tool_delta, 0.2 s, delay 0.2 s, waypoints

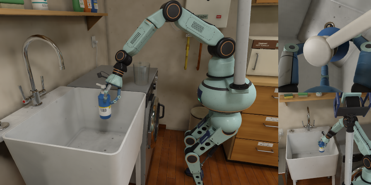R -177 424 894, -37 85 -38, 19 47 86, 59, tips 0 -27 145, 53 29 146, -21 13 145. Camera 1290, 0 39 92, 100 0 0

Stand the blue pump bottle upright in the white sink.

R458504595501499495485t501506498i477487498m513501495
